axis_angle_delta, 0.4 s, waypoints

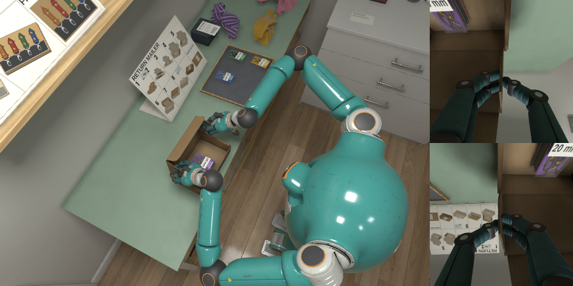R 556 -115 1028, 74 1 -68, -3 100 -1, 0, tips 0 -8 144, 12 6 145, -12 7 146. L 571 117 1027, 74 -10 -66, 14 99 0, 0, tips 0 7 144, 12 -7 146, -12 -6 146. Base. Camera 228 366 2032, 23 -37 -90, -90 -43 -5

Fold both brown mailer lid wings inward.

right position: -1.8 0.8 -1.7; rotation: 0.07 -0.75 -0.66 15.1; thumb: 0.0 2.1 -1.1; index: 0.0 -1.3 -0.6; middle: 0.0 -1.7 -0.9
left position: -2.0 -0.6 -1.8; rotation: -0.16 -0.79 0.59 14.1; gripper: 0.0; thumb: 0.0 -2.0 -1.2; index: 0.0 1.6 -0.8; middle: 0.0 1.7 -0.9
base: 0.0 0.0 0.0
